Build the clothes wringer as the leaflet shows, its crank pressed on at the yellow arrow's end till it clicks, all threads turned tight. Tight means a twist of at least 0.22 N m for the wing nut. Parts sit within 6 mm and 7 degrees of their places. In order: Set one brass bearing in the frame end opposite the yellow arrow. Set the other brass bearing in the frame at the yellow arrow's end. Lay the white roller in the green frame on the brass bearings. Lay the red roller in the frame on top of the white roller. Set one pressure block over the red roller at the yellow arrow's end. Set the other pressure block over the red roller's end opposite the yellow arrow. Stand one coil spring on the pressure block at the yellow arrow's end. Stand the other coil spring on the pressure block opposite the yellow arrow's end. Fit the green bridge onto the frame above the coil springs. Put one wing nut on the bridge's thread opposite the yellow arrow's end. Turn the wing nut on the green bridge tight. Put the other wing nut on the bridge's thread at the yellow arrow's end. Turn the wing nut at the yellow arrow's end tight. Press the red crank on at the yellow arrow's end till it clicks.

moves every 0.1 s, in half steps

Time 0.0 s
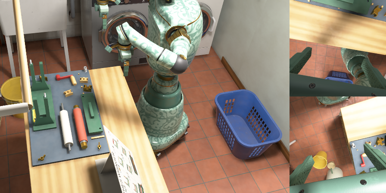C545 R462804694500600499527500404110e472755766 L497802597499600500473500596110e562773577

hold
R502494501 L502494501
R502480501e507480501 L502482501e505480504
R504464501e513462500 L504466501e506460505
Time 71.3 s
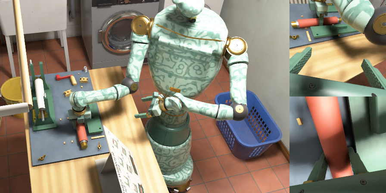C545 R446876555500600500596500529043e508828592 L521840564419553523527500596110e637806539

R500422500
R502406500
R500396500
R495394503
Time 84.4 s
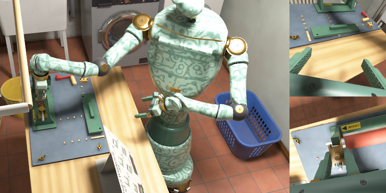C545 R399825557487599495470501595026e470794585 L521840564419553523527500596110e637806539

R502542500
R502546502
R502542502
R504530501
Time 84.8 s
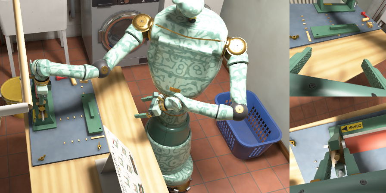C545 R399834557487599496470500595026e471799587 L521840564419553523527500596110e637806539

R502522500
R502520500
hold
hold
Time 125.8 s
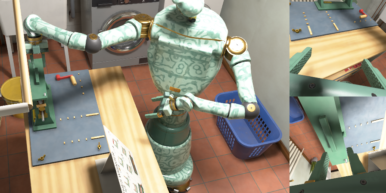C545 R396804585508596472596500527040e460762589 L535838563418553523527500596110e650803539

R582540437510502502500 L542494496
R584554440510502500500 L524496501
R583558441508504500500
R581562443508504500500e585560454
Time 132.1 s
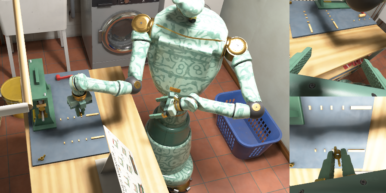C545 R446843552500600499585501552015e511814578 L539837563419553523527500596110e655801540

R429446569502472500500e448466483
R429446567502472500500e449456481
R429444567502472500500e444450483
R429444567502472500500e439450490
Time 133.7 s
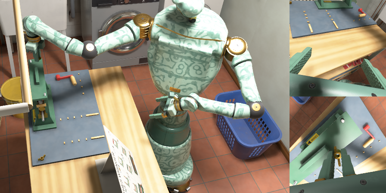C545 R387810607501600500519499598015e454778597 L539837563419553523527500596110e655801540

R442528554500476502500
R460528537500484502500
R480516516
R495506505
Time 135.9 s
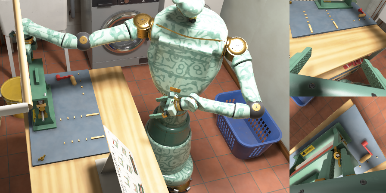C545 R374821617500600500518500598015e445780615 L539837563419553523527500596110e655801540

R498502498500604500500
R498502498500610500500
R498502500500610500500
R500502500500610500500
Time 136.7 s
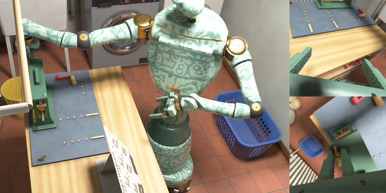C545 R374821617500600500600500496015e446776612 L539837563419553523527500596110e655801540

R500502500500504500540
R500502500500500500540
R500500500500500500514
R504498501
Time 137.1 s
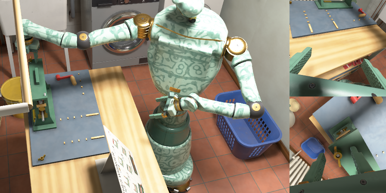C545 R374822616500600500600500493055e446776612 L539837563419553523527500596110e655801540

R516490499
R529486498
R525488499
hold
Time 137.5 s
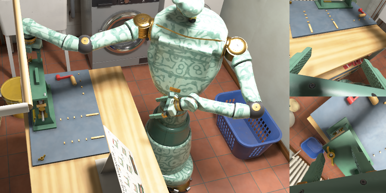C545 R378820616500600500600500493059e449778606 L539837563419553523527500596110e655801540

hold
hold
R508502520
R518502534
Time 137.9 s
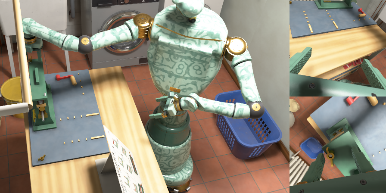C545 R378820617500600500600500494059e449778606 L539837563419553523527500596110e655801540

R533502527
R544500507
R539500477
R525500456
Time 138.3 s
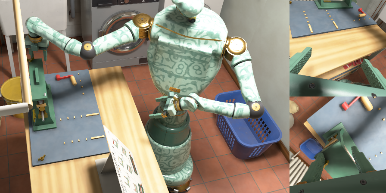C545 R386820620499600500600501493060e453782599 L539837563419553523527500596110e655801540

R505500444
R486500448500498498500
R466500469
R453500499
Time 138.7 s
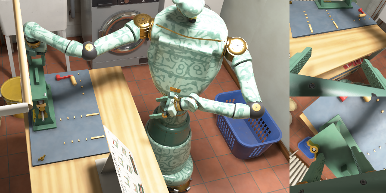C545 R384820610501600501600499494058e453780599 L539838563419553523527500596110e655801540

R463500529
R480500549
R500498551
R515498548
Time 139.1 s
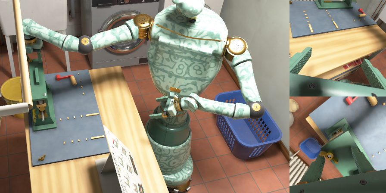C545 R379820617501600500600499494059e449778606 L539838563419553523527500596110e655801540

R535498528
R546500503
R539500471
R523498449
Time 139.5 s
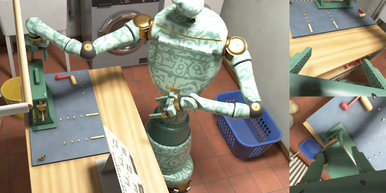C545 R386821620500600500600500493059e454782599 L539837563419553523527500596110e655801540

R501498443
R483500452
R464502476
R455500501
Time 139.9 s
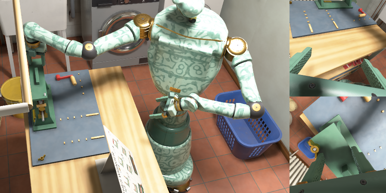C545 R383820610501600501600499494058e453779599 L539837563419553523527500596110e655801540

R465500532
R483500552
R503500554
R519498545
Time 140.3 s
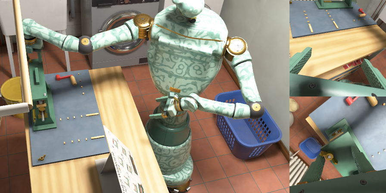C545 R379821618501600500600499494059e449779606 L539838563419553523527500596110e655801540

R536498522
R545500499
R537500467
R519498445
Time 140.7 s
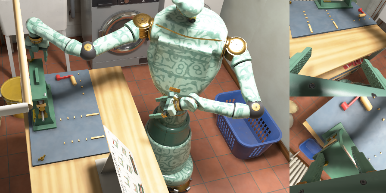C545 R386821619500600500600500493059e454782599 L539837563419553523527500596110e655801540

R495498442
R478500457
R463502482
R458500508
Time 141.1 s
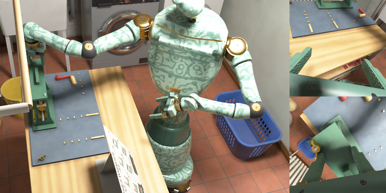C545 R383821610501600501600499494058e453779600 L539837563419553523527500596110e655801540

R468500536
R486500556
R509500555
R524498542
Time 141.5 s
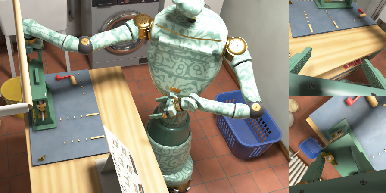C545 R379821619500600500600500494059e449779605 L539838563419553523527500596110e655801540

R538498516
R544498493
R534500462
R518496440
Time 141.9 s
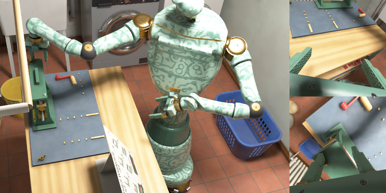C545 R386821620500600500600500493060e454782598 L539837563419553523527500596110e655801540

R504484448
R497472477
R477474503
R456484516
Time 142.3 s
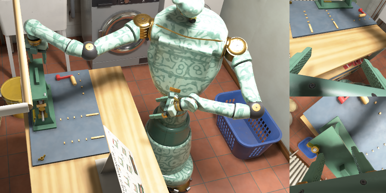C545 R385817612500600500600500494059e454778597 L539838563419553523527500596110e655801540

R440494522
R439500520
R460502514
hold
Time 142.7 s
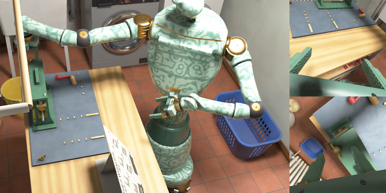C545 R374817616501600500600499494059e445772612 L539837563419553523527500596110e655801540

hold
hold
R498508500500490500500
R498514502500478500500
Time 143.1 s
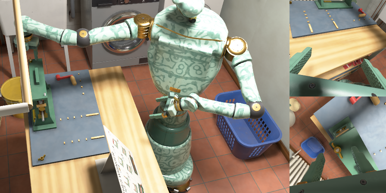C545 R374817616501600500600499496059e445772612 L539837563419553523527500596110e655801540

R500520502500466500500
R502520500500462500500
R502520498500464500500
R500516500500472500460
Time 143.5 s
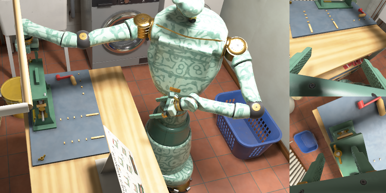C545 R374821616500600500598499521059e446776613 L539837563419553523527500596110e655801540

R500508500498484500460
R500502502500494500460
R500498502500500500481
hold
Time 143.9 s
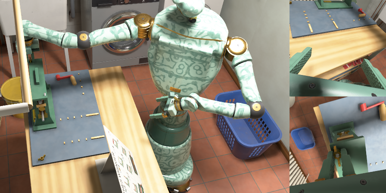C545 R374823616501600500596499529015e446777613 L539837563418553523527500596110e655801540

hold
R498498500500508502500
R498498500500548502500
R498498500500590502500
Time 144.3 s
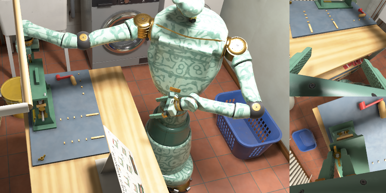C545 R374823616501600500599499516015e446777612 L539837563419553523527500596110e655801540

R498500500500612502500
R498500500500616502500
R500500500500616502500
R500500500500616502500
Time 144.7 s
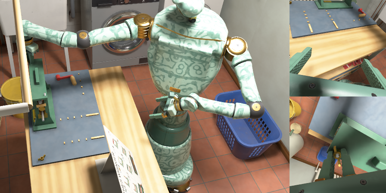C545 R374823616500600500585500447015e446774611 L539837563419553523527500596110e655801540

R500500500500616502500
R502500500500616502500
R502500498500616502500
R502500498498612500500
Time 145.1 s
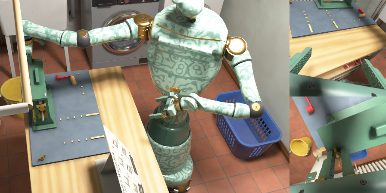C545 R374823617500600500508500400015e446772611 L539837563419553523527500596110e655801540

R503500496498594500500
R503500496500572500500
R503498496500560500500
R501498494500558502500
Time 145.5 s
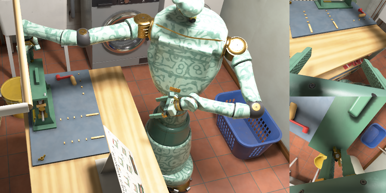C545 R374823617500600500453500412016e446771611 L539837563419553523527500596110e655801540

R501498494498560502500
R501500494498560502500
R499500496498558500500
R499500496500558500500
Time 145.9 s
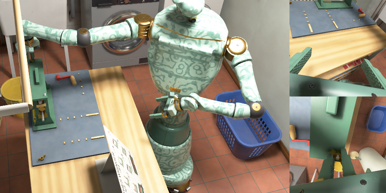C545 R374823617500600500421500439016e446770610 L539837563419553523527500596110e655801540

R499498496500558502500
R499498496500556502500
R499498496500538502500
hold
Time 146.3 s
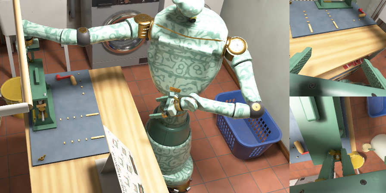C545 R374823617500600500405500469016e446769610 L539837563419553523527500596110e655801540

hold
hold
R499498496500504502540
R499498496500504502540
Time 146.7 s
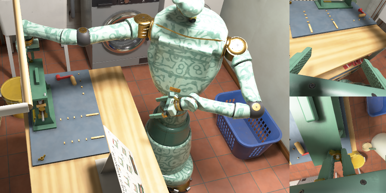C545 R374823616500600500405500470030e446769610 L539837563419553523527500596110e655801540

R500500498500502500529
R500500502
hold
hold
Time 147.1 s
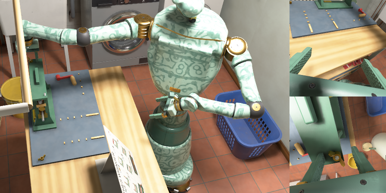C545 R374823616500600500404500471059e446769610 L539837563419553523527500596110e655801540

hold
hold
R502472500
R502444500500496500500
R510424500497478504500
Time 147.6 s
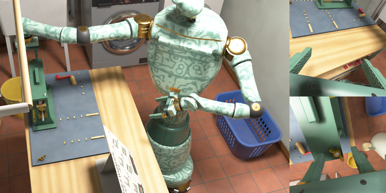C545 R374817616500600500405500470059e446766610 L539837563419553523527500596110e655801540

R518424500495454505500
R522438490494436507500
R522458480494428507481
R521478466494424509500
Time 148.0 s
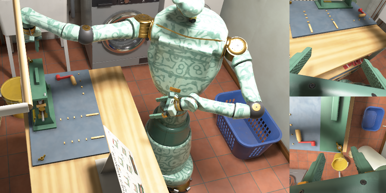C545 R378804614495600495424493435042e450760602 L539837563419553523527500596110e655801540

R522490453496424511500
R521496445498424512500
R520500441499424514500
R520504441499424514500
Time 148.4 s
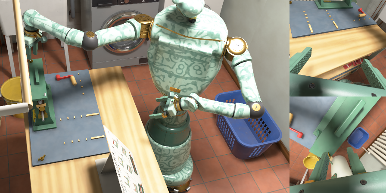C545 R382803603490599489471486405040e456763593 L539837563419553523527500596110e655801540

R521506439499424516500
R519506437501424516500
R519506435502424519500
R518508432502426519500
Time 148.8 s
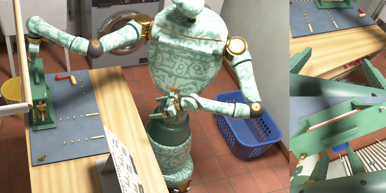C545 R386805590485597483526487404040e463768585 L539837563419553523527500596110e655801540

R518510432502426521500
R517510434504426521500
R520510433505426524500
R520510431505428526500
